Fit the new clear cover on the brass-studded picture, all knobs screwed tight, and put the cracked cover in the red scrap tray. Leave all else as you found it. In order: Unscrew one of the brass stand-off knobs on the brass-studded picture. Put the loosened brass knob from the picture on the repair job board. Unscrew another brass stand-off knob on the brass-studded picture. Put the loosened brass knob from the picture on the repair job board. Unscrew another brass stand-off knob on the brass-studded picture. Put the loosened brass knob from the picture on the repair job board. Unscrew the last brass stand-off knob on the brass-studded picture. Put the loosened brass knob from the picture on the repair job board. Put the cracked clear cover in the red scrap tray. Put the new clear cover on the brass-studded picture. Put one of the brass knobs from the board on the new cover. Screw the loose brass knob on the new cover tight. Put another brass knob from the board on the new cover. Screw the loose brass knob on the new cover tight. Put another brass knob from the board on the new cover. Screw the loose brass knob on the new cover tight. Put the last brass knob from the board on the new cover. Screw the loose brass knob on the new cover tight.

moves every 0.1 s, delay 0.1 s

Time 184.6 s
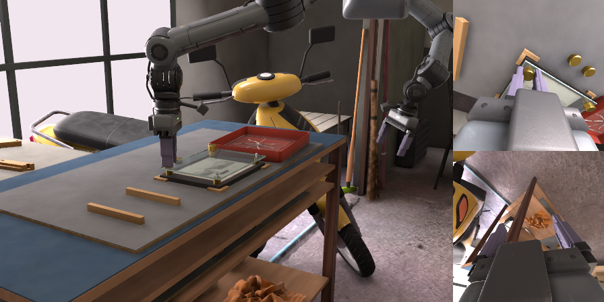C514 R643605675472595511543523412094e701503719 L462584553500600500526500597023e529488543

L500500500500558500500
L500500500500558500500
L500500500501559500500
L500500501501559500500
L500500501500558500500
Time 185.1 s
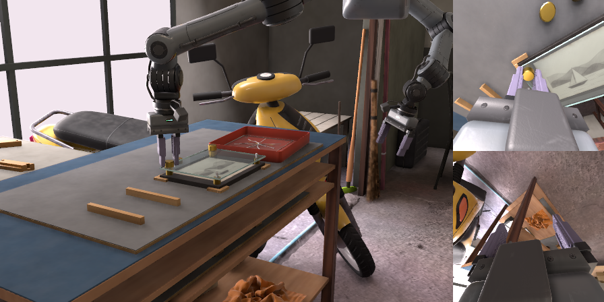C514 R643605675472595511543523412094e701503719 L462584553500600500598500518023e528485543

L500500501500558500500e495492500
L500500500500558500500
L500500500500558500500
L500500500500558500500
L500500500500558500500
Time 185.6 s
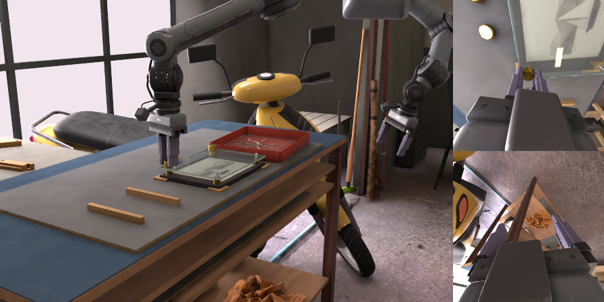C514 R643605675472595511543523412094e701503719 L462584553500600500560500420023e526481542

L500500500500558500500
L500500500500559500500
L500500500500559500500
L500500500500558500500
L500500500500558500500
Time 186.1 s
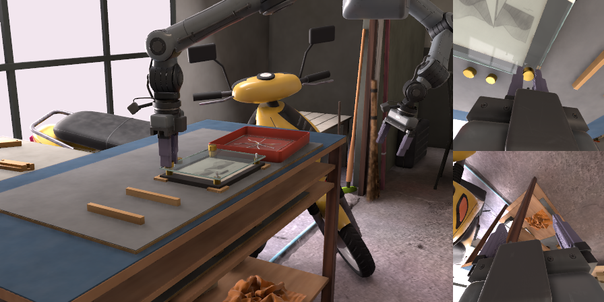C514 R643605675472595511543523412094e701503719 L462584553500600500454500411023e525478543

L500500500500558500500
L500500500500558500500
L500500500500554500510
L500500500500534500509
hold
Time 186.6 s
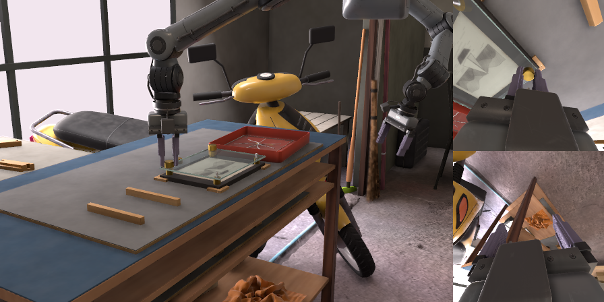C514 R643605675472595511543523412094e701503719 L462584553500600500400500494023e524476543

hold
L500500500500500500500
hold
L500500500500496500500
L500500500500475500500
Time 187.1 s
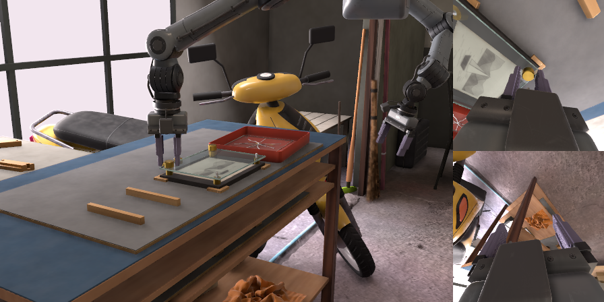C514 R643605675472595511543523412094e701503719 L462584553500600500400500498032e524476543

L500500500500453500500
L500500500500444500500
L500500500500442500500
L500500500500441500500e501502500
L500500500500442500500
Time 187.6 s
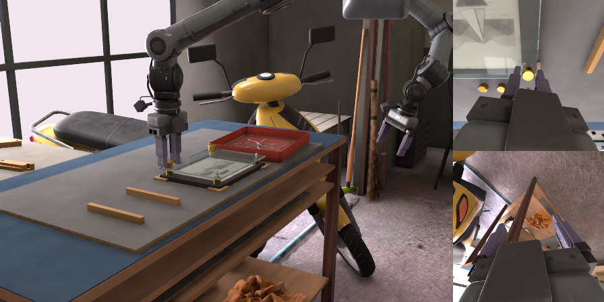C514 R643605675472595511543523412094e701503719 L462584553500600500441500419032e525478543

L499500500500442500500
L500500500500442500500
L501500500500442500500
L501500500500442500500
L500500500500441500500
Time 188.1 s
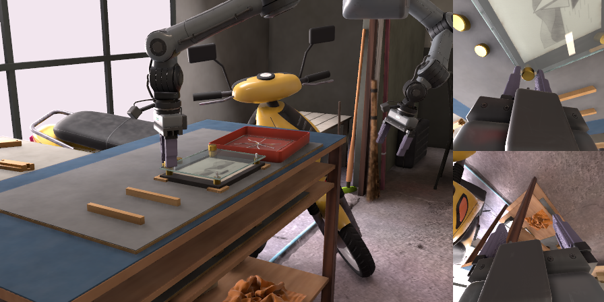C514 R643605675472595511543523412094e701503719 L462584553500600500547500412032e526480542

L499500500500442500500
L500500500500442500500
L500500500500442500500
L500500500500442500500
L500500500500442499500
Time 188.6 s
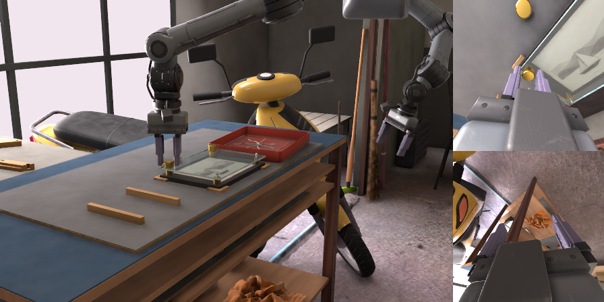C514 R643605675472595511543523412094e701503719 L462584553500600500600500504032e528483542

L500500500500442499500
L500500501500441500500
L500500500500441500500
L500500500500442500500e501503500
L500500500500442500500
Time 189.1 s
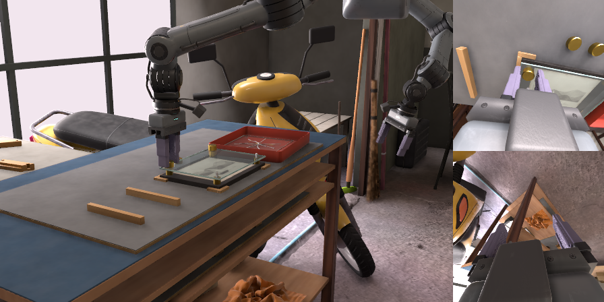C514 R643605675472595511543523412094e701503719 L462584553500600500540500592032e529487543

L500500500500442500500
L501501500500442500500
L500500500500442500500
L500500500500442500500
L500500500500446500468
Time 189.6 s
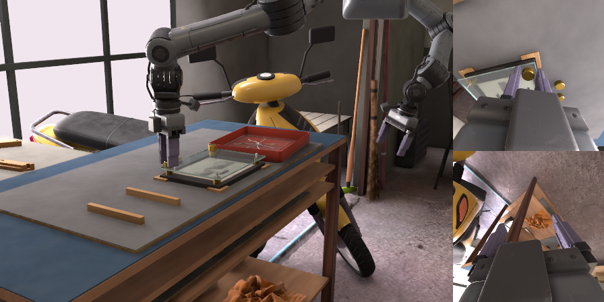C514 R643605675472595511543523412094e701503719 L462584553500600500436500576032e530490544

L500500500500466500500
hold
hold
L500500500500500500500
hold
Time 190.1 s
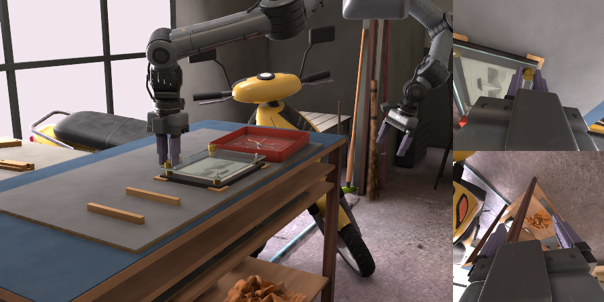C514 R643605675472595511543523412094e701503719 L462584553500600500410500544024e531492544

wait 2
L500500500500525500500
L500500500500550500500
L500500500500558500500
L500500500500558500500
L500500500500558500500
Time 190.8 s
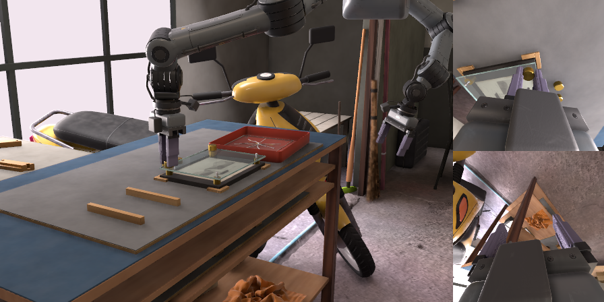C514 R643605675472595511543523412094e701503719 L462584553500600500451500587024e530490544

L500500500500558500500
L500500500500558500500
L500500500500558500500
L500500500500558500500
L500500500500558500500
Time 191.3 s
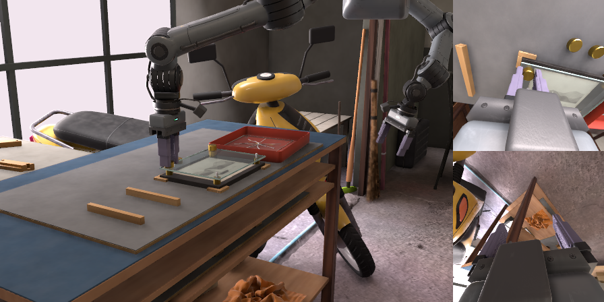C514 R643605675472595511543523412094e701503719 L462584553500600500556500583024e529487543

L500500500500558500500
L500500500500559500500
L500500500500559500500e495492500
L500500500500558500500
L500500500500558500500
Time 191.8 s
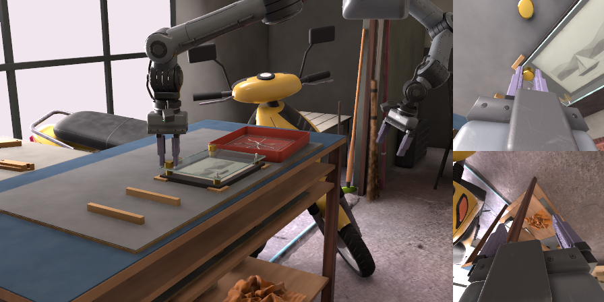C514 R643605675472595511543523412094e701503719 L462584553500600500599500485024e527483542

L500500500500558500500
L500500500500558500500
L500500500500558500500
L500500500500558500500
L500500500500558500500
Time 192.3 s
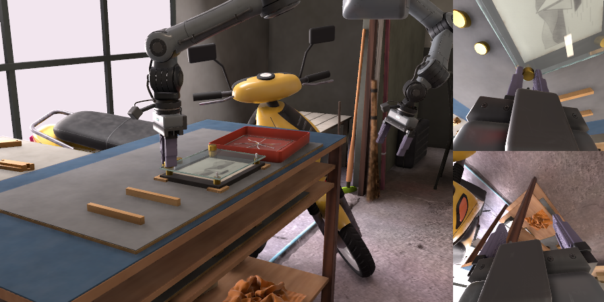C514 R643605675472595511543523412094e701503719 L462584553500600500530500405024e526480542

L500500500500558500500
L500500500500558500500
L500500500500559500500
L500500500500559500500
L500500500500558500500
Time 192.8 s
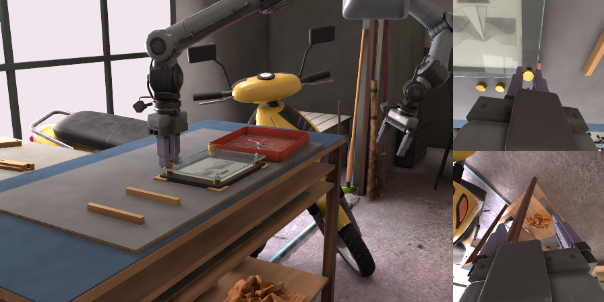C514 R643605675472595511543523412094e701503719 L462584553500600500428500431024e525477543

L500500500500554500510
L500500500500534500508
hold
hold
L500500500500500500500
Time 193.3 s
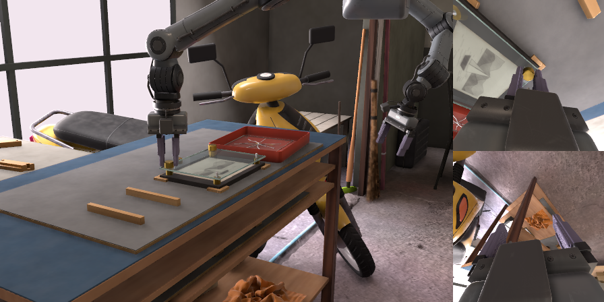C514 R643605675472595511543523412094e701503719 L462584553500600500400500499028e524476543

hold
L500500500500496500500
L500500500500476500500
L500500500500454500500
L500500500500445500500e500502500
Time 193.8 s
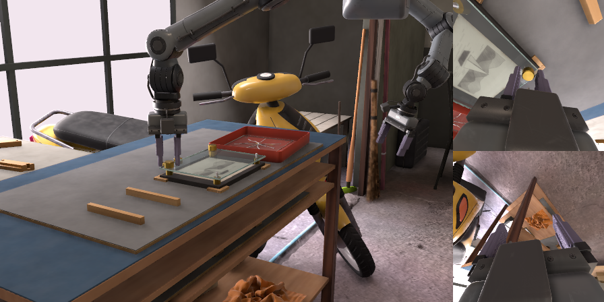C514 R643605675472595511543523412094e701503719 L462584553500600500401500483032e524476543

L500500500500444500500
L500500500500444500500
L500500500500443500500
L500500500500443500500
L500500500500444500500
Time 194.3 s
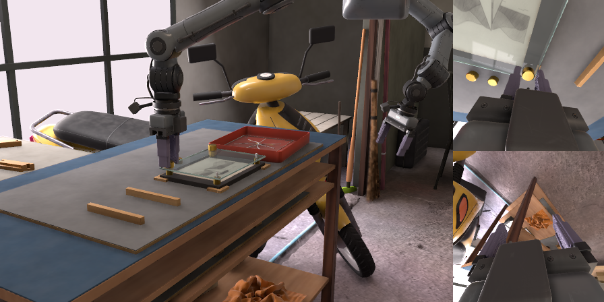C514 R643605675472595511543523412094e701503719 L462584553500600500468500405032e525478542

L500500500500444500500
L500500501500447500468
L500500500500467500500
L500500500
hold
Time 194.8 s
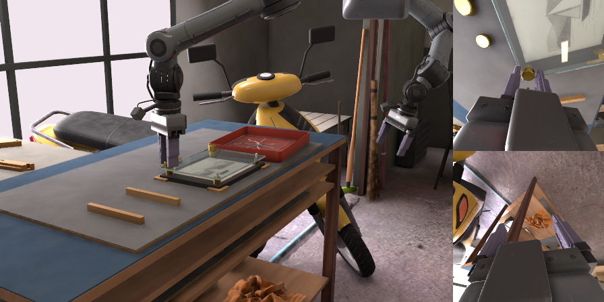C514 R643605675472595511543523412094e701503719 L462584554500600500557500418029e526481542

L500500500500500500500
hold
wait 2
L500500500500520500500
L500500500500541500500
L500500500500547500500
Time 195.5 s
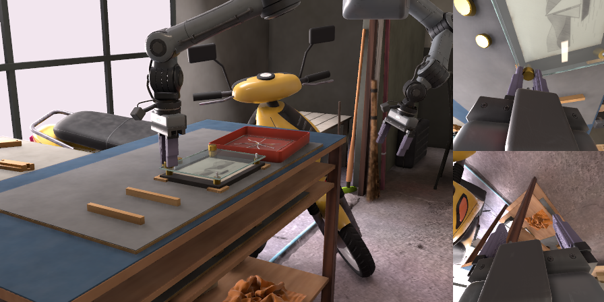C514 R643605675472595511543523412094e701503719 L462584553500600500547500412024e526481542

L500500500500547500500
L500500500500548500500
L500500500500548500500
L500500500500549500500
L500500500500549500500
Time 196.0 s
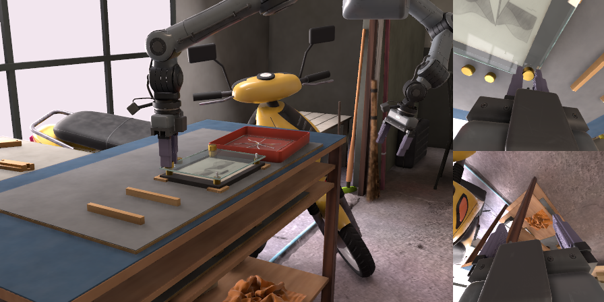C514 R643605675472595511543523412094e701503719 L462584553500600500460500408024e525478543

L500500500500549500500
L500500500500546500500
L500500500500533500500
L500500500500519500500
L500500500500509500500
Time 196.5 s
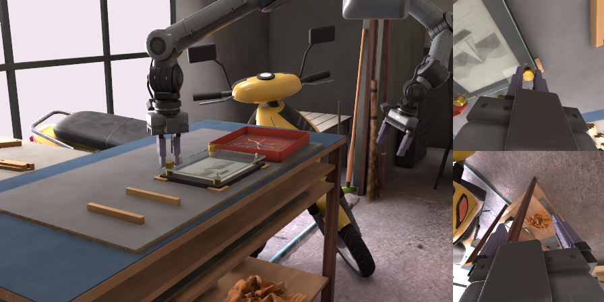C514 R643605675472595511543523412094e701503719 L462584553500600500406500465024e524477543

hold
hold
L500500500500501500515
hold
hold
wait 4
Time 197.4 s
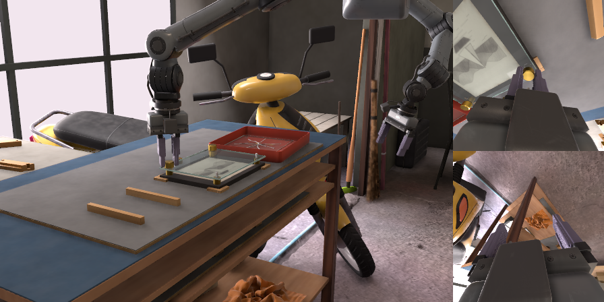C514 R643605675472595511543523412094e701503719 L462584554500600500404500472026e524476543

hold
L500499500500499500500
L500493500500490500500
L499487502500479500500
L497487512500465500500e499495500
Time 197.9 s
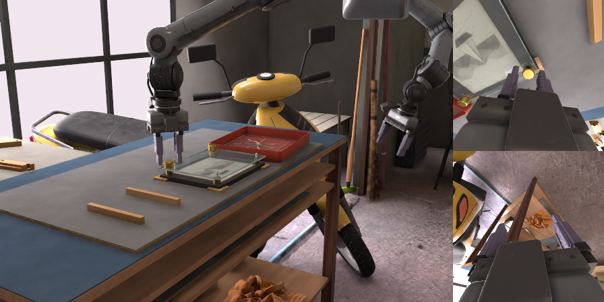C514 R643605675472595511543523412094e701503719 L462582554500600500408500462038e525476542

L495491524500454500503
L493496534500449500500
L493499537500447500500
L493500539500446500500
L493502536500446500500
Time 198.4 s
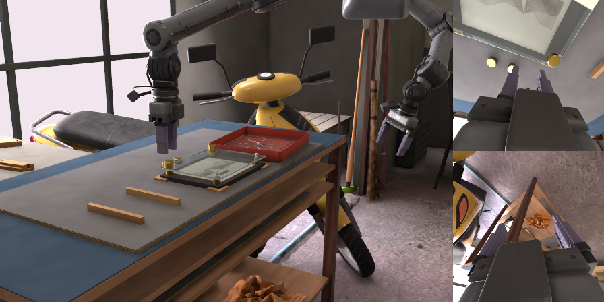C514 R643605675472595511543523412094e701503719 L459578569500600500473500404041e522477546

L495513525500448500500
L498523512500452500500
L500522504500463500500
L499516501500475500500
L499508500500488500500
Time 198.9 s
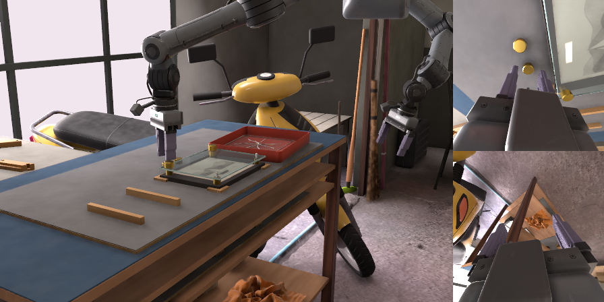C514 R643605675473595511543523412094e701503719 L458587579500600500555500416041e519486554

L500502500500497500500
hold
hold
L500508500
L500514500500500500460
L500510500
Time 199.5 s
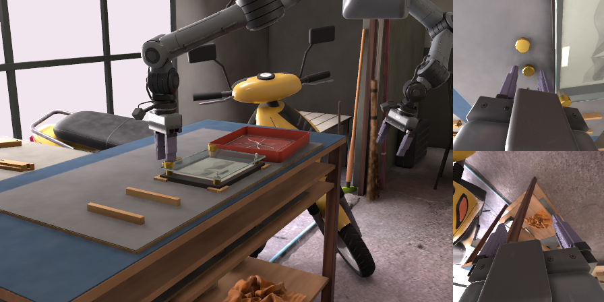C514 R643605675472595511543523412094e701503719 L457589579500600500560500420041e519488556

L500503500
hold
hold
hold
hold
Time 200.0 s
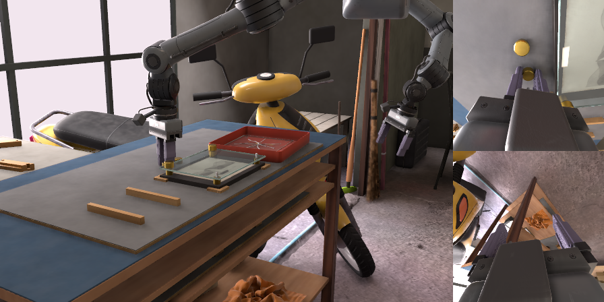C514 R643605675472595511543523412094e701503719 L458592579500600500560500420024e519489557

hold
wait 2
L500496500
L500491500500498500500
L499486500500489500500
L500481499500478500500
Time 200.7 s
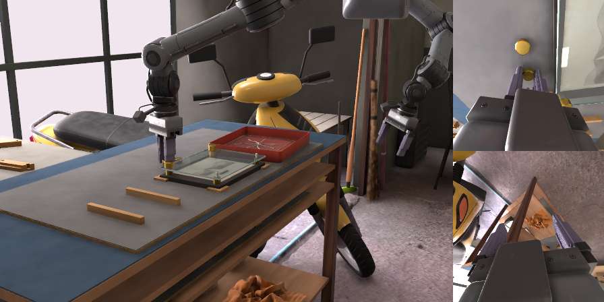C514 R643605675472595511543523412094e701503719 L458589579500600500563500422024e519488556

L502475497500463500500
L505472494500452500500
L513481484500447500500
L522493474500444499500
L527499469501444499500e523490471
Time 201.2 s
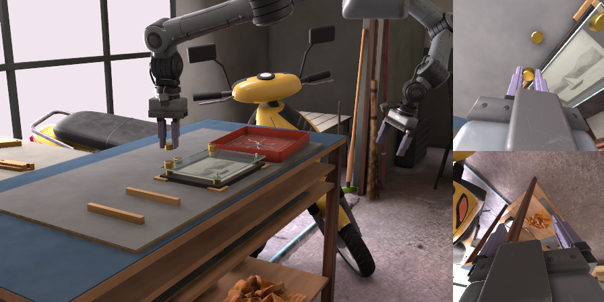C514 R643605675472595511543523412094e701503719 L461578574500600500600500493024e523485548

L526500468500444500500e525485471
L526500468500444500500
L527500469500444500500
L527500468500444500500
L526500468501444500500
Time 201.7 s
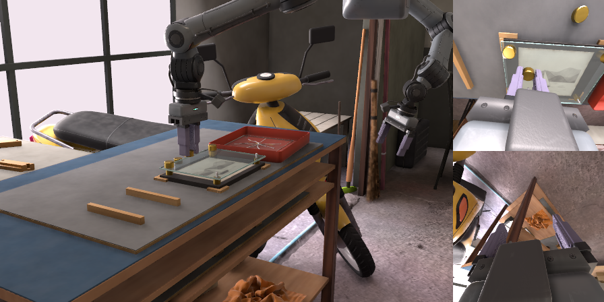C514 R643605675473595511543523412094e701503719 L476578556500600500554500584024e536478533

L526500468501444500500
L526500469500445500500
L526500470500446499500
L523501473500450500500
L515505482500461500500
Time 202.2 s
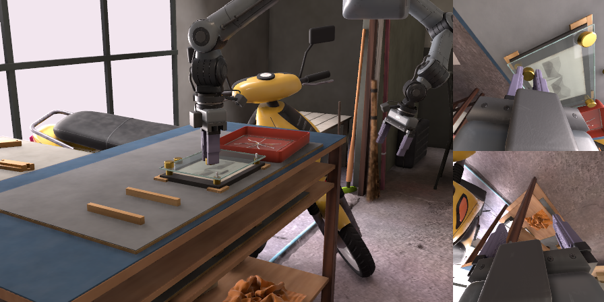C514 R643605675472595511543523412094e701503719 L490578538500600500453500588024e546464524

L506510493501474500500
L501509499500486500500
hold
hold
hold
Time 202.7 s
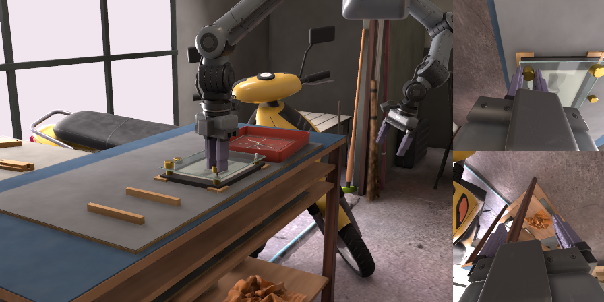C514 R643605675472595511543523412094e701503719 L493581535500600500426500568024e547462523

L500500500
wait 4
L500502500
L500505500
L500506500
L500505500
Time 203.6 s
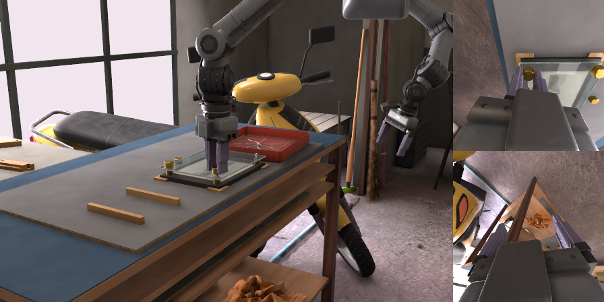C514 R643605675472595511543523412094e701503719 L493583535500600500427500568024e546462523

L500503500
hold
hold
L500501500500524500500
L500501500500547500500
L500501500500555500500
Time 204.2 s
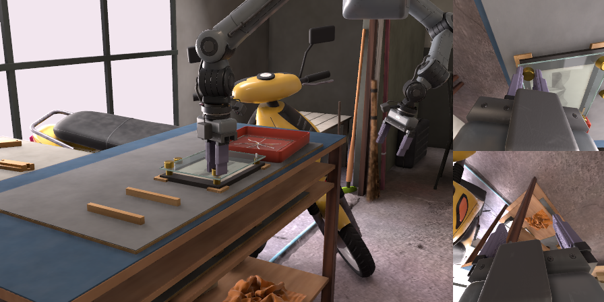C514 R643605675472595511543523412094e701503719 L493584535500600500446500584024e546463524

L500501500500556500500
L500501500500556500500
L500501500500557500500
L500501500500557500500
L500501501500556500500
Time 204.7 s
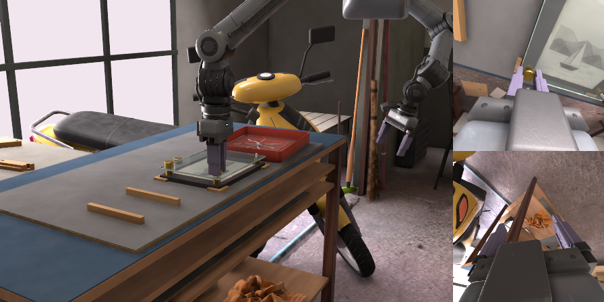C514 R643605675472595511543523412094e701503719 L493584535500600500547500588024e546463524

L500501501500556500500
L500501501500557500500
L500501501500556500500
L500501501500556500500
L500501501500556500500
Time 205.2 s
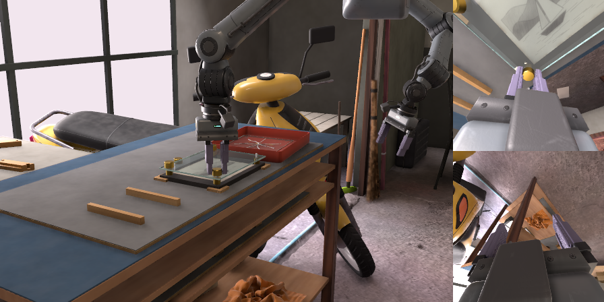C514 R643605675472595511543523412094e701503719 L493584535500600500600500501024e546463524

L500501501500555500500
L500501501500556500500
L500501501500556500500
L501501501500556500500
L501501501500556500500
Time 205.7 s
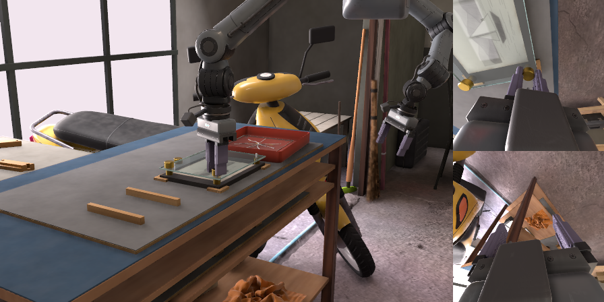C514 R643605675472595511543523412094e701503719 L493584535500600500549500413024e546463524

L501501501500555500500
L501501501500555500500
L501501500500556500500
L501501500500556500500
L501501500500556500500
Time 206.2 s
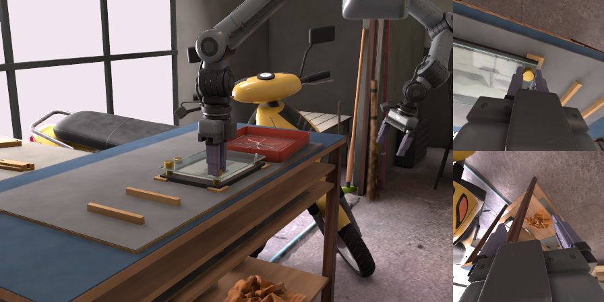C514 R643605675472595511543523412094e701503719 L493584535500600500447500415024e546463524

L500501500500556500500
L500501500500556500500
L500502500500552500510
L500502500500532500508
hold
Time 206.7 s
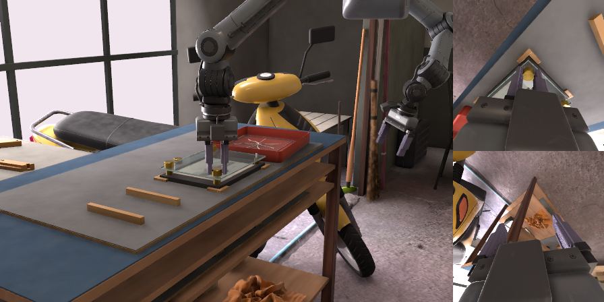C514 R643605675472595511543523412094e701503719 L493584535500600500400500498024e546463524

hold
L500500500500496500500
L500499499500476500500
L500499499500455500500
L500500500500445500500
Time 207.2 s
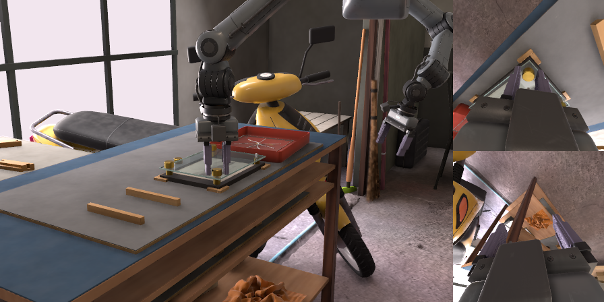C514 R643605675472595511543523412094e701503719 L493584535500600500403500477032e546464524

L500500500500444500500
L500500500500444500500
L500499500500444500500
L500499500500443500500
L500500500500443500500
